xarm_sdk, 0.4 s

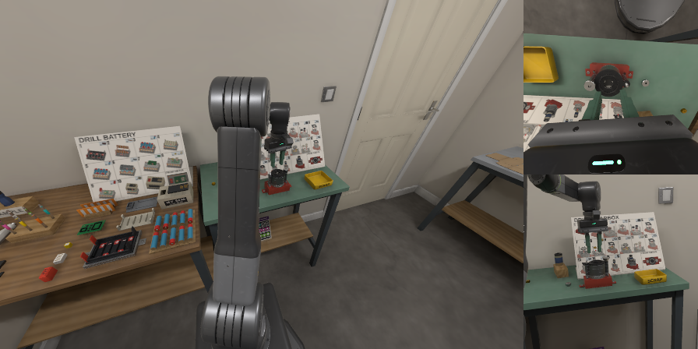R 543 -261 999, 0 0 -100, -20 98 0, 33. Base. Camera -84 -23 1427, 78 -21 -59, -26 -97 0
arm.set_servo_cartesian([543.1, -260.6, 999.0, 179.8, 0.2, -168.7])
arm.set_gripper_position(256)
base.move(0.0, 0.0, 0.0)

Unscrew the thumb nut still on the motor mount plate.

arm.set_servo_cartesian([539.0, -305.9, 978.7, 179.9, -0.1, -190.3])
